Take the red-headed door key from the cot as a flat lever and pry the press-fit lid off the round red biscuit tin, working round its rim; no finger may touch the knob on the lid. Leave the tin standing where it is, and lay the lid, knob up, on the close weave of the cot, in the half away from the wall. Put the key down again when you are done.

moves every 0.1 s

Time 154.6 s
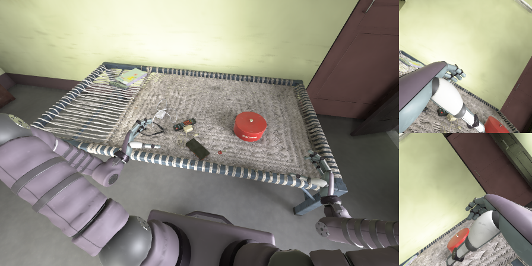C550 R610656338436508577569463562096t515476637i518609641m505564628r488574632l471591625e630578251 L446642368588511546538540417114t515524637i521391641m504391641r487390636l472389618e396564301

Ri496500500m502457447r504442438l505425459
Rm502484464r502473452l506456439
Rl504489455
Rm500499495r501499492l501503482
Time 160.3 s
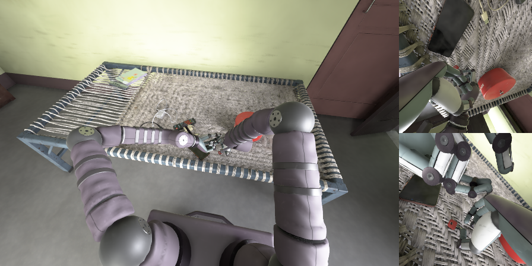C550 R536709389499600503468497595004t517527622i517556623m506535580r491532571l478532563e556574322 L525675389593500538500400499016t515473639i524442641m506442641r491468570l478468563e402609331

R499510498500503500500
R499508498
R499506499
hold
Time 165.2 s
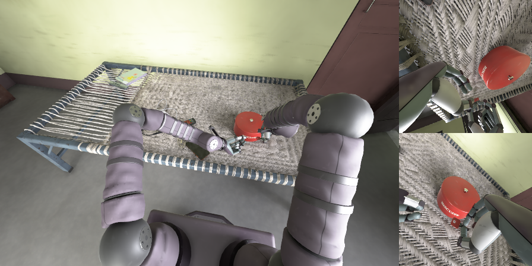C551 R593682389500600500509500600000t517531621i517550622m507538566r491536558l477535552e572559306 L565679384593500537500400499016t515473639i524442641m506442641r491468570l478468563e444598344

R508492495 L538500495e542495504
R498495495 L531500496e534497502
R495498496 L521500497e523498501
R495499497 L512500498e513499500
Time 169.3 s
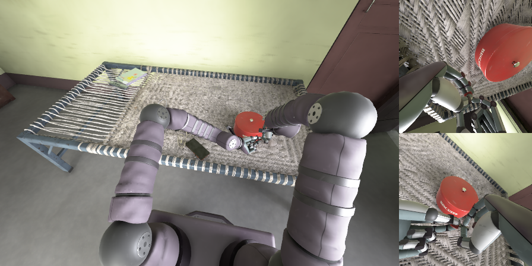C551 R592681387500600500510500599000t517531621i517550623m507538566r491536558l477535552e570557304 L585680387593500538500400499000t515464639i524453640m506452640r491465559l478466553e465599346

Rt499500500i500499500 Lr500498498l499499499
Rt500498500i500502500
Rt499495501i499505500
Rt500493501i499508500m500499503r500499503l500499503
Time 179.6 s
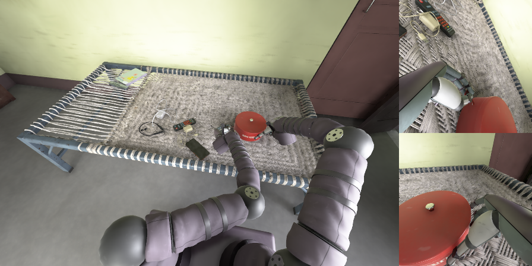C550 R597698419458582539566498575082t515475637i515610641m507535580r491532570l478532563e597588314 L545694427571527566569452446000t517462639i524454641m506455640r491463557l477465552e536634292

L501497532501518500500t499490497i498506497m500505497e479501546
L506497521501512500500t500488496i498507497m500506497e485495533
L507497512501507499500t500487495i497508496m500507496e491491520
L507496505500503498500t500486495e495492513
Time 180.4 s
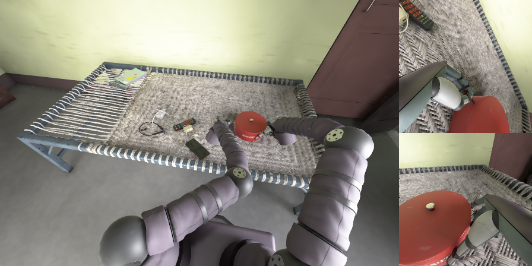C550 R597698419458582539566498575082t515475637i515610641m507535580r491532570l478532563e597588314 L547692435582522553556449434000t517461639i524454641m506455640r491463557l477465552e530630305

Ri500499500 L499492500500500493500e498492506
L499494500500500495500e498495505
Lt499492497i498506497m500506497
Lt499493498m499505498
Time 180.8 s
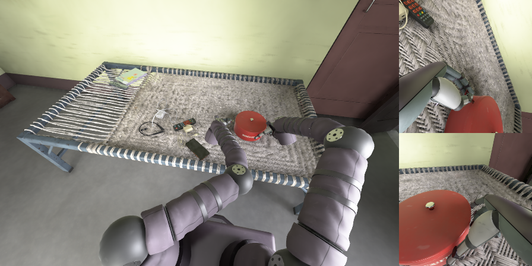C551 R601700417458582539566498575082t515475637i515609641m507535580r491532570l478532563e602590312 L552692433583517553552446434000t517462639i524454641m507454641r491463557l477465552e534630305

Li498505498
L500499499m499505497
hold
hold
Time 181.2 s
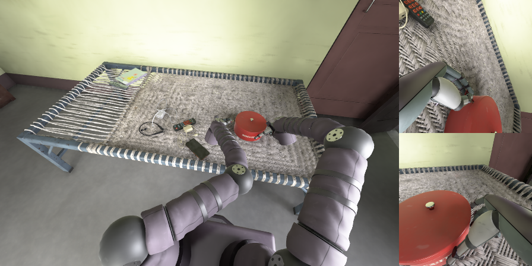C550 R597698419458582539566498575082t515475637i515609641m507535580r491532570l478532563e597588314 L547690435583516553552446434000t516462639i524454641m506454641r491463557l477465552e530628307

L499500500500500502500
L498502502500500504500e497493506
L495503503500500507500e496489509
L491503504500500510500e495488511
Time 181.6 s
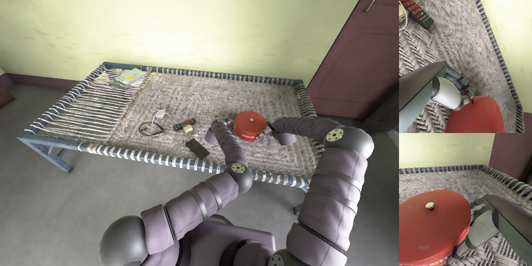C550 R597698419458582539566498575082t515475637i515609641m507535580r491532570l478532563e597588314 L547691435583519553554448434000t516462639i524454641m506455640r491463557l477465552e530626308

L488502503500502514500e495485510
L487500501501505517500e495483510
L488500499501509522500e495480510
L490501496501512527500e495480509
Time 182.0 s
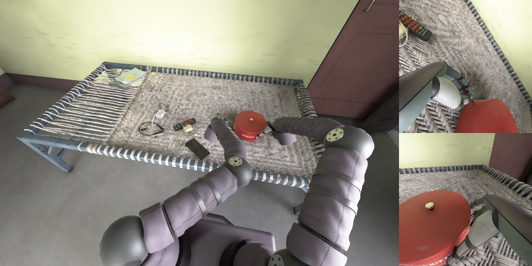C551 R601699417458582539566498575082t515475637i515609641m507535580r491532570l478532563e602590312 L548694434580534549559459431000t516462639i524454641m506455640r491463557l477465552e532623309

R501498499 L493499496502514530500e497483506
R503499498 L495500495502514531500t500491497i498506497m500505497e500489502
R506499497 L495500495502514531500e502496498
R508498496 L496501494502514531500t500490497e504499496
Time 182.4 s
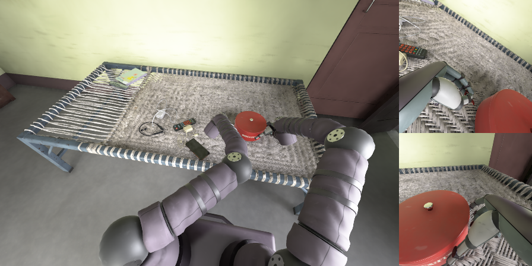C550 R598698418458582539566498575082t515475637i515609641m507535580r491532570l478532563e598589314 L541695434571559538559480421000t516462639i524454641m506455640r491463557l477465552e528617311

R507495496 L496501494502514531500e503497497
R505491497 L497502495502513529500t500489496i498507497m500506497e503499497
R502488498 L497505496502510522500
R501486499 L498509497501507514500t500492498i499505498m500505498
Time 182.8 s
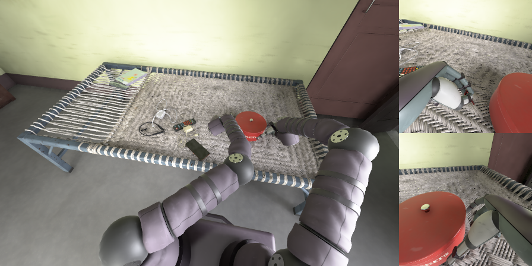C550 R600697417458582539566498575082t515475637i515609641m507535580r491532570l478532563e599588312 L539697432554579530550499413000t517461639i524454641m506455640r491463557l477465552e529617310

R500484499 L498512498t500498499i499502499m500502499
R499484499 L499512499t500501500i500499500m500499500e497504505
R499486499 L499510499t500503500i500497500m500497500e497499506
R499489499 L499506499t499505500i500495500m500495500e496497506
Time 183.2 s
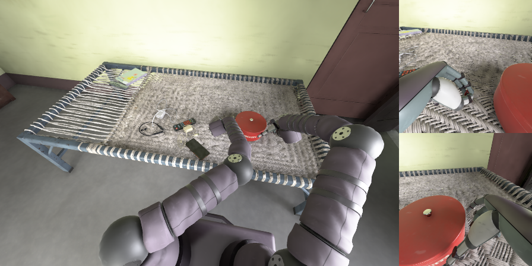C550 R600692417458582539566497575082t515475637i515609641m507535580r491532570l478532563e598584312 L538701431550582529547502412000t517463639i524452641m506453641r491463557l477465552e528618311

R499492500 L500503499t499516500i500487499m500483499r500502505l501502504e498498504
Lt498529500i500474499m499474499r500504508l501503507e499499503
Lt499522500i500480499r500503509l501503507
L499499500i499487500m500488500r500501506l500501506
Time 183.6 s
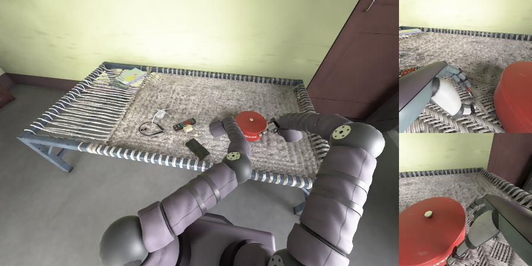C550 R600690417458582539566498575082t515475637i515609641m507535580r491532570l478532563e597582311 L539702431550582529547502412045t515488640i524429640m506428640r491467565l478468559e528617312

Lm501497501r500501505
Li500499500l500500502
hold
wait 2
L498497499
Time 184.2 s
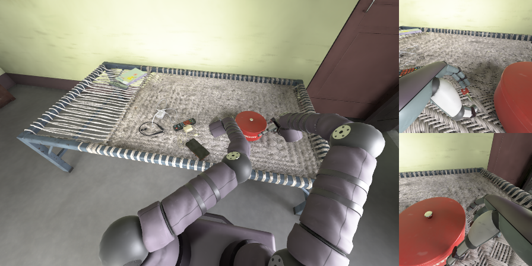C550 R600690417458582539566498575082t515475637i515609641m507535580r491532570l478532563e597582312 L539702431550582529547502412050t515491639i524426640m507425641r491468570l478468562e527617312

L497493499
L495487500
L493483500
L491481500
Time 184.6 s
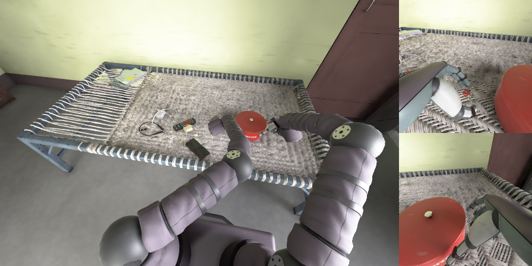C550 R600690417458582539566498575082t515475637i515609641m507535580r491532570l478532563e597582311 L537698431550582529547502412050t515491639i524426640m507425641r491468570l478468562e528614312

L491482500
L493485500
L495490500
hold
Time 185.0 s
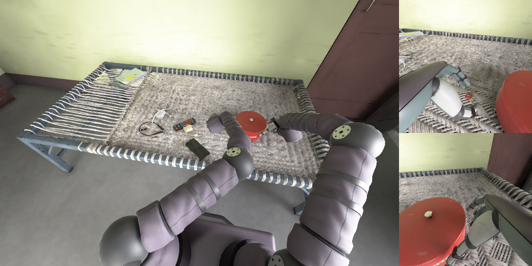C550 R600690417458582539566498575082t515475637i515609641m507535580r491532570l478532563e597582312 L535694432550582529547502412050t515491639i524426640m507425641r491468570l478468562e527610312

hold
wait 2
Lt499503501i499495501m499505497
Lt500514502i497483502m498522486
Lt500522501i495473501m499536463
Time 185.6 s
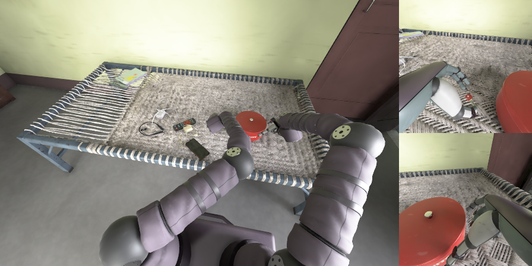C550 R600690417458582539566498575082t515475637i515609641m507535580r491532570l478532563e597582311 L535694432550582529547502412054t515496641i523419642m505434636r491468570l478468562e527610312

Lt501524498i494472499m501531448
Lt500520496i494482498m502515463
Lm501504483
Lm500501492
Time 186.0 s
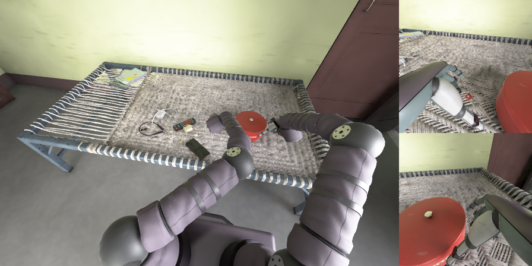C550 R600690417458582539566498575082t515475637i515609641m507535580r491532570l478532563e597582311 L535694432550582529547502412081t515524638i515391641m506465586r491468570l478468562e527610312

Lm500500494
L500499499
L505497498500502500500
L512496497500504500500
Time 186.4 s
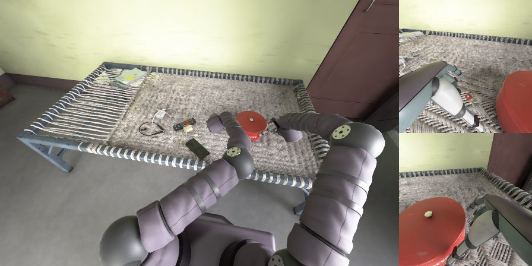C550 R600690417458582539566498575082t515475637i515609641m507535580r491532570l478532563e597582311 L535694432550582528547502412082t515525637i515390641m506465580r491468570l478468562e527610312

L519495497500507500500e501502498
L524494496500508500500
L526494496500509500500
L527493495501510500500
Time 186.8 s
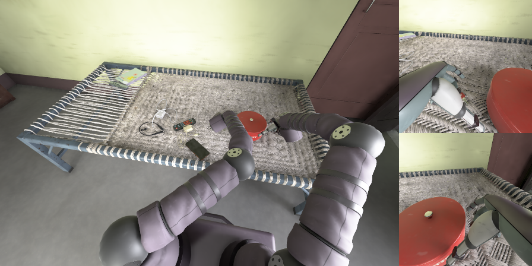C550 R600690417458582539566498575082t515475637i515609641m507535580r491532570l478532563e597582311 L543692430552582524539502408082t515525637i515390641m506465580r491468570l478468562e528610311

L528493495500510500500
R498499500 L527493495500510500500
L527493496500509499500e499501501
L526493496500509499500e499502501
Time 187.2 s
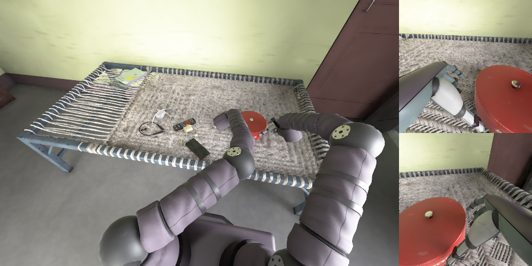C550 R600690417458582539566498575082t515475637i515609641m507535580r491532570l478532563e597582312 L552690429554582519529503404082t515525637i515390641m506465580r491468570l478468562e528609311

R497498502 L523495497500507500500
R494498504 L519496499
R492498504 L514498500500502500500
R492499504 L510498500
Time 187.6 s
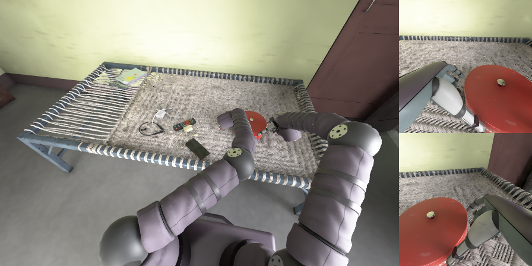C550 R598690418458582539566498575082t515475637i515609641m507535580r491532570l478532563e595582313 L559689428555582515523502403082t515525637i515390641m506465580r491468570l478468562e528610311

R493499503 L507499499
R494499502 L505499499
L504499499
hold
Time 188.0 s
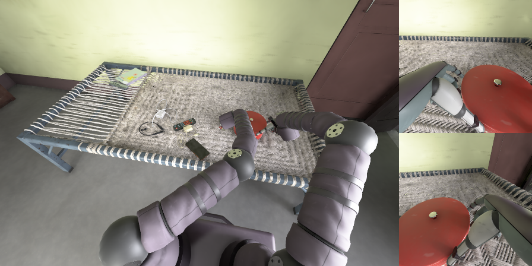C550 R597690419459582539566497575082t514475637i514610640m507535580r491532570l478532563e594582313 L561689428555582515523502403083t514525637i514389640m506465580r491468570l478468562e528611311

hold
Ri502499501 Li502502501
Lt502499500i502503501
Ri502498501
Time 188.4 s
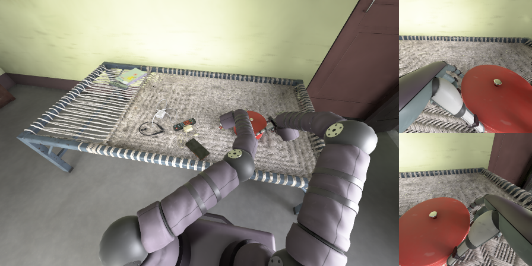C550 R597690419459582539566497575083t514475637i514611640m507535580r491532570l478532563e594582313 L561689428555582515523503403083t515525637i514389640m506465580r491468570l478468562e528612311

Ri502497501 Le497495503
Rt501500500 Lt501499501i502504501e494489508
Rt502500500 Le489480512
Rt502501500i503496501 L501499499e486477515
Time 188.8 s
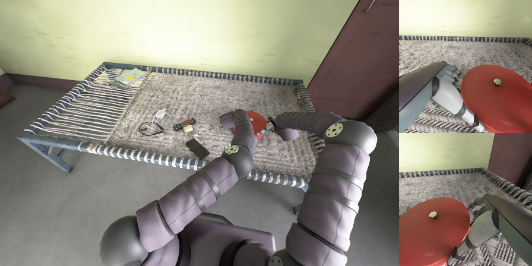C550 R597690419459582539566497575083t515475637i514611640m507535580r491532570l478532563e594582314 L561690428555582515523503403083t515526637i515390640m506465580r491468570l478468562e527609312

Li502504501e485477514
Rt502501500 Lt501498501e484479515
Rt501499499 Le484481514
Rt501497499i502496501 Li502504502
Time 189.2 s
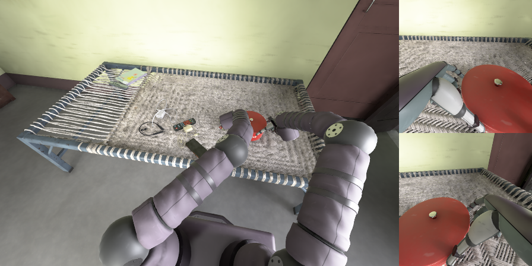C550 R597690419459582539566497575083t516474636i515610640m507535580r491532570l478532563e594582313 L561689428555582515523503403083t515525637i515390640m506465580r491468570l478468562e522601317

Lt501497501e487488512
Rt500500501i502496501
Rt499502501i502496501 L502498499i502505501e489491509
R496497501t499502501 L502496499e492493506
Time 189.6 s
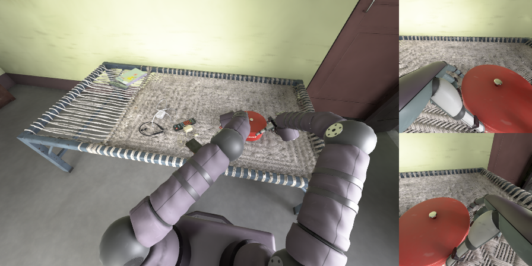C550 R597690419459582539567497575084t515474636i515610640m507535580r491532570l478532563e594582314 L561690428555582515523503403082t515524637i515389640m506465580r491468570l478468562e518597320

R496494501t499502501 L502494499e494494504
R496489501 L502489499t501499500e498494500
R497485499 L503485498i502506502e500493497
R498482497i502495502 L504481496e503492494
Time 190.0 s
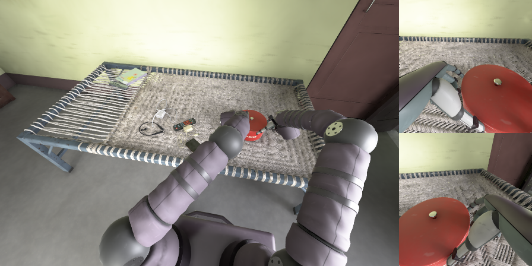C550 R597687419459582539566498575083t515475637i515610640m507535580r491532570l478532563e592580313 L561687428555582515523503403082t515524637i515389640m506465580r491468570l478468562e517595320

R501481493 L507480492t502499501i501507502e505490491
R507483485 L513483484t500499501e509490486
R514487477t501501500 L520487476500502499500t502499501e513491480
R520493469500500500500i502494501 L526493468t501499500i502507501e518495475
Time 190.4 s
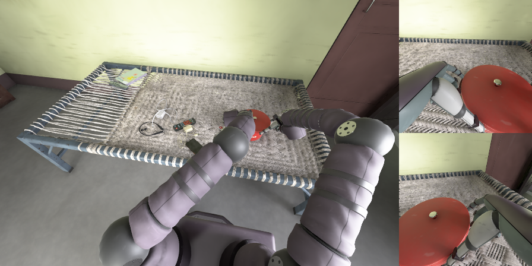C550 R601682414459582540567497575083t515475637i515610641m507535580r491532570l478532563e595576309 L565682423555582515523502403082t515525637i514390641m506465580r491468570l478468562e520591315

R524496465 L531496464e520497471
R526498462 L532498461500502500500e522500468
R527499461 L533499460t502498501
R527499461i502494502 L533499460500502500500t500498501
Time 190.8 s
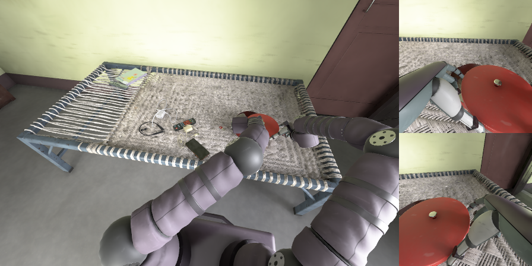C551 R615684401460582540568498574083t515475637i515610640m507535580r491532570l478532563e609575297 L579683410555582515522503402082t515525637i515390640m506465580r491468570l478468562e531592304

R526498461501500500500t501502501 L533499460t501498501
R526499460 L533499460500502500500t505498501i503507502
R526498460 L533499460t504498500
R527499460t501501500 L533499460
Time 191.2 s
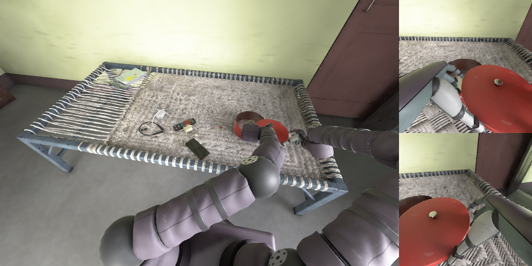C551 R625684388460582541568497573082t515475637i515610641m507535580r491532570l478532563e619575285 L588684398555582514521503402082t516525637i515390640m506465580r491468570l478468562e538594291

R526500462500500501500t501499499 L532500461500502499500t504498500
R523504465t500497498 L529504464t501498501
R518510471 L525510470t499498501
R511520480 L518520479t502497501i502507502
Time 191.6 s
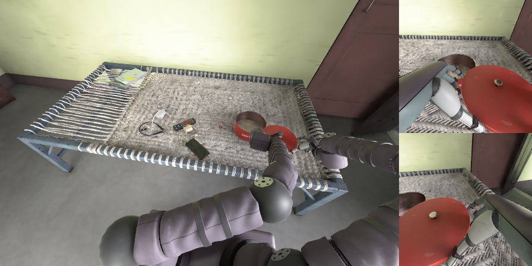C551 R633686377460582541569498572085t515473635i515610641m507535580r491532570l478532563e625576275 L597686388556582514520502402082t515525636i515391640m506465580r491468570l478468562e543600280

R505529488t500502502 L512529487t501497501
R500536495 L507536493t503497501
R498539498 L505539496t500496502
R497538499t500501500 L504538497t503496502
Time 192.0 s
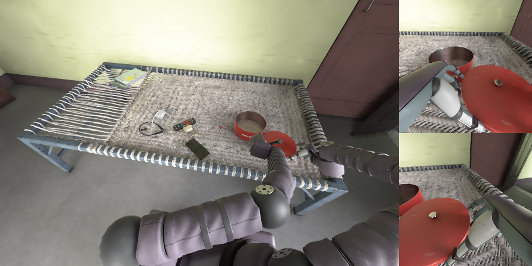C551 R635698375460582541569498572083t515474637i515610641m507535580r491532570l478532563e631585273 L599697386556582513520502402082t515525637i515390641m506465580r491468570l478468562e545608278

R496534500t500502500i503493501 L503534497t500496502
R496527500t500502501 L502527498t503496501
R496521500 L502520498t504496501
R496515500 L502514499t505497501
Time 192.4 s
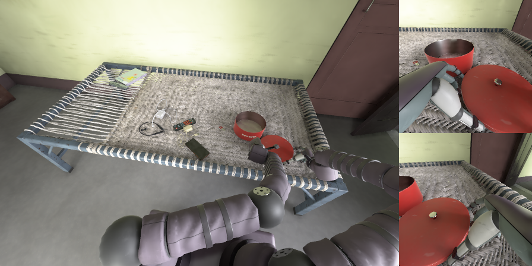C551 R635706375460582541569498572082t515475637i515610640m507535580r491532570l478532563e634593273 L599706386556582513520502402081t516523637i515390640m506465580r491468570l478468562e545615280

R496512500 L502510499t502497501i501508502
R496508500t501501500i502492502 L502507499501501500500
R496505500 L502504499t501496501
Lt504497501i502509502
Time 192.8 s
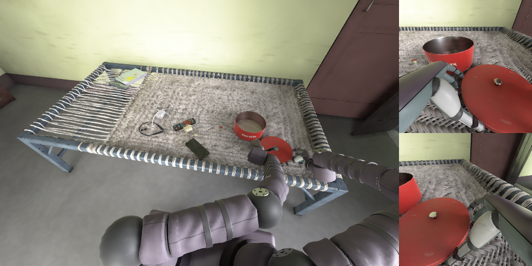C551 R635709375460582541569498572082t515475637i515610640m507535580r491532570l478532563e635597273 L599709386555582513519503402081t515523637i515389640m506465580r491468570l478468562e545618280

Rt501501501 L502499499t502497501
L502499499t501497501
Rt503501501i502492503 Lt503498500
Rt501501500 Lt502498500i502510502
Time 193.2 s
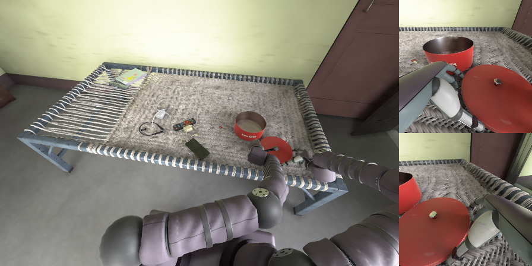C551 R635710375460582541569498572082t516475637i515610641m507535580r491532570l478532563e635597273 L599709386555582514519503402081t516523637i515390640m506465580r491468570l478468562e545619280

R496499501 Lt501498500
Lt502498501
hold
Rt501502501i503492502
Lt501496501
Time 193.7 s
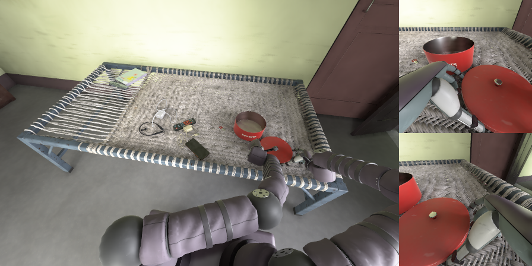C551 R635710375460582541569497572082t515475637i515610641m507535580r491532570l478532563e635597273 L599709386555582514520503402082t516525636i515391640m506465580r491468570l478468562e545619280

Lt503497501
Rt501501500i502491501 Lt502497501
Lt500497501
Rt502501500 Lt503497502
Rt501501501 Lt502497502
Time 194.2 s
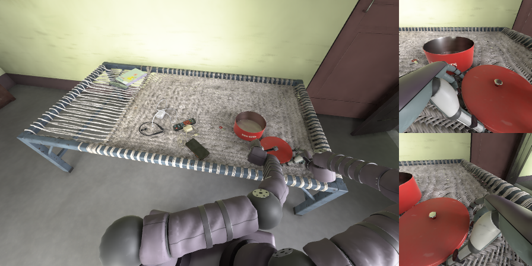C551 R635710375460582541569497572082t516475637i515609640m507535580r491532570l478532563e635597273 L599709386555582514520503402082t516525636i515391640m506465580r491468570l478468562e545619280

Rt500502501 Lt503497501
Rt501503501 Lt503496501
hold
Ri502493502 Lt501496501
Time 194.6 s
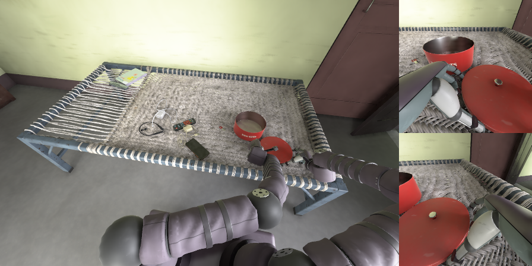C551 R635710375460582541569498572081t515476637i515609640m507535580r491532570l478532563e635597273 L599709386555582514520503402082t516525636i515391640m506465580r491468570l478468562e545619280

Rt500503501 Lt503497502
Rt500504501 Lt502497502i501508503
Rt501505502 Lt500497502
Ri501491503 Lt502497501
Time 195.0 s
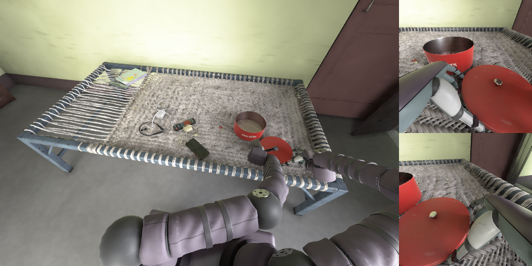C551 R635710375460582541569498572081t515477637i515610640m507535580r491532570l478532563e635597273 L599709386555582514520503402082t516524637i515390641m506465580r491468570l478468562e545619280

Rt502505502 Lt504497501
hold
Rt502505502i502490502 Li502509501
Lt503498500
Ri502489502 Lt504498500
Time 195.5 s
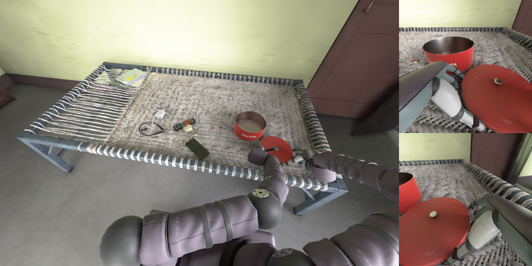C551 R635709375460582541569498572080t515477638i515610641m507535580r491532570l478532563e635597273 L599709386555582514519503402081t517523637i515390641m506465580r491468570l478468562e545619280

Lt503498501
Lt501498501
Rt502505502 Lt502497501
hold
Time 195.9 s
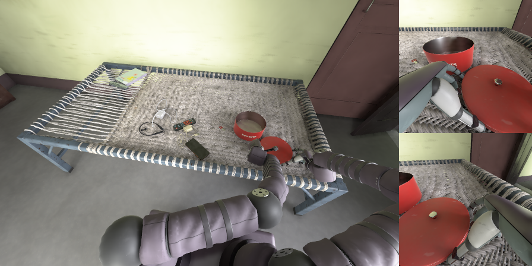C551 R635709375460582541569498572080t515477638i515610641m507535580r491532570l478532563e635597273 L599709386555582514520503402081t517524637i515391640m506465580r491468570l478468562e545619280

Rt502504502
hold
Rt502504501 Lt501497501
R496499500t502504501 L501498499t502497501
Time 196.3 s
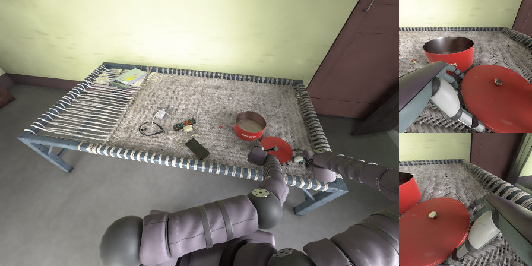C551 R635710375460582541569498572080t515477638i515610641m507535580r491532570l478532563e635597273 L599709386555582514520503402081t516524636i515391640m506465580r491468570l478468562e545619280

R498499499 L500498499t501497501
R501499499 L496497500
R504498498t502503501 L493496501t503497501
R506492497t503503501i501490501 L491491501t502497501
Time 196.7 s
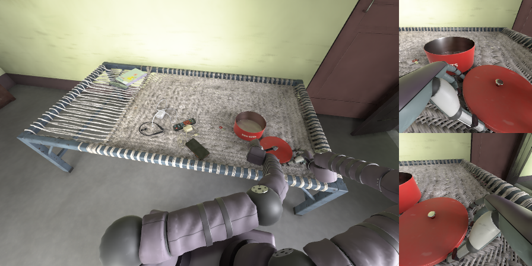C551 R636710375460582541569498573076t517479638i516605642m507535580r491532570l478532563e635597273 L597709386556582514519503402078t518523637i516395641m506465580r491468570l478468562e545616281

R507485497i501493501 L491482501t500497501i501505501
R506474497i500497500 L493471500t501498501i500502501
R504465497t499499500i500503500 L494462500t500502501i500497500
R503458497t497496499i499508499 L494457499t499503500i499494499
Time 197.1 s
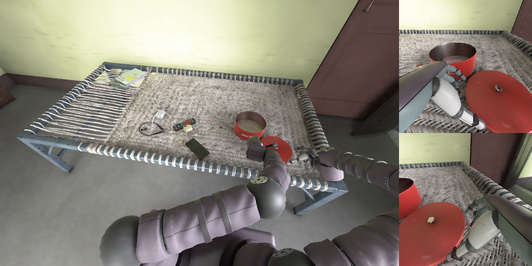C551 R638702374460582541568497573074t518480639i516602642m507535580r491532570l478532563e634592271 L595700386556582514519503402077t518522638i516396642m506465580r491468570l478468562e543607283

R502455497t497495499i499508499 L492455500t501503499i499494498
R502452497i499505499 L483457502t497502499
R503448496 L470462504i499498499
R505443494 L456467506
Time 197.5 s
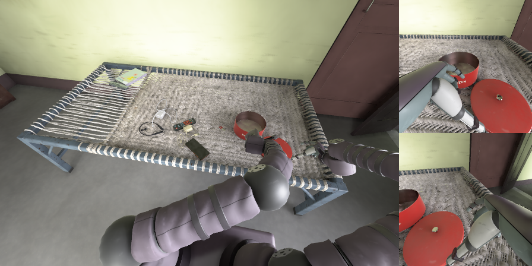C551 R639686373460582541569497573081t515476637i515609641m507535580r491532570l478532563e629579269 L589687387556582514519503402082t515525637i515391640m506465580r491468570l478468562e539592284

R506440493 L447471507e450431546
R506444494 L442473508e441435548
R504455494 L440473508e438443544
R503470495 L439473508e438452536
